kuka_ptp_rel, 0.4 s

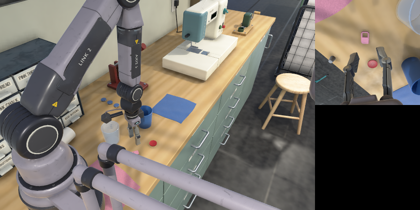R joints 6 47 139 -1 -6 16, 282 -31 82, 0 0 -100, 36 93 0, 34. Camera -144 -407 684, 65 42 -63, 54 -84 0

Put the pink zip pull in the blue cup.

PTP_REL {A1 0.09, A2 0.64, A3 0.01, A4 1.24, A5 -0.47, A6 -0.57}
